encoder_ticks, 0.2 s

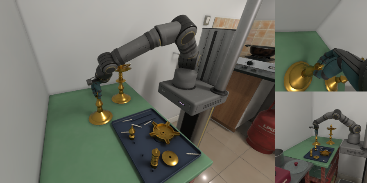R joints -32 49 -44 82 -6 50 84, 571 -82 143, 1 0 -100, 20 -98 0, 23, tips 12 21 104, 18 57 105, 4 57 106. Torso joints 575. Base. Camera 664 483 467, -44 -76 -48, -88 48 4
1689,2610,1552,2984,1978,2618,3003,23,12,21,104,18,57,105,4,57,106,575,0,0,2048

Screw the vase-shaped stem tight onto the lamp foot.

1780,2770,1538,2688,2087,2968,3243,8,14,27,103,18,53,104,4,53,104,576,0,0,2048
